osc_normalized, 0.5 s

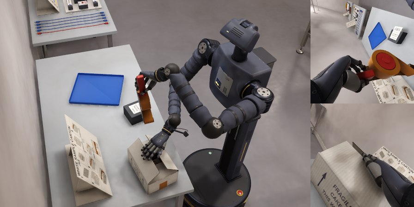R 527 41 104, 37 17 -91, 83 38 41, 30, tips 56 104 74, 27 145 96, 4 153 102, -18 145 97, -40 124 84. L 556 -92 499, 64 1 -77, 5 100 5, 15, tips 18 -28 124, 28 -58 124, 4 -59 124, -11 -45 112, -22 -47 105. Base. Camera 1057 1021 1648, -33 -62 -71, -89 45 2

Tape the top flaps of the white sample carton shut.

[0.001, 0.005, -0.312, 0.000, 0.000, 0.000, 0.39, -0.013, 0.005, -0.004, 0.000, 0.000, 0.000, 0.000, 0.000, 0.000, 0.000, 0.000, 0.000, 0.000, -0.007, 0.006, 0.004, -0.170, -0.264, 0.000, 0.000, 0.000, 0.99, 0.000, 0.000, 0.000, 0.000, 0.000, 0.000, 0.000, 0.000, 0.000, 0.000, 0.000, 0.000, 0.000, 0.000, 0.000, 0.000, 0.000, 0.000]
